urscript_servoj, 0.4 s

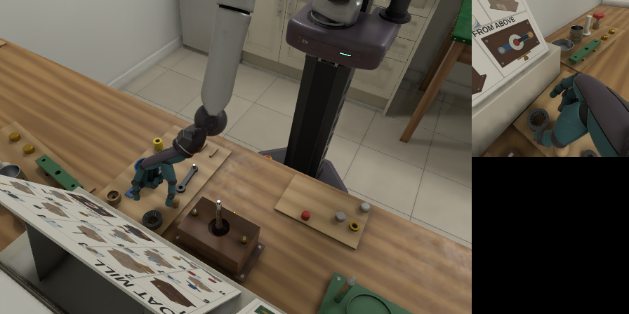R joints 20 70 13 83 38 -31 18, 712 -151 74, 58 22 -79, 35 -94 0, 43, tips 15 7 124, 15 86 125, 6 44 74, -10 40 66, -21 39 59. Torso joints 798. Base. Camera 1005 242 730, -58 -33 -74, -52 85 3
servoj([0.3515, 1.2210, 0.2262, 1.4547, 0.6711, -0.5473, 0.3152])
rq_move(142)
set_thumb([0.015, 0.007, 0.124])
set_index([0.015, 0.086, 0.125])
set_middle([0.006, 0.044, 0.074])
set_ring([-0.010, 0.040, 0.066])
set_little([-0.021, 0.039, 0.059])
set_torso([0.798])
set_base([0.000, 0.000, 0.0000])

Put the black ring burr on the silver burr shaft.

servoj([0.3304, 1.2894, 0.2203, 1.3792, 0.6816, -0.5445, 0.3074])
set_index([0.015, 0.087, 0.125])
set_middle([0.006, 0.044, 0.073])
set_base([0.000, 0.000, 0.0002])
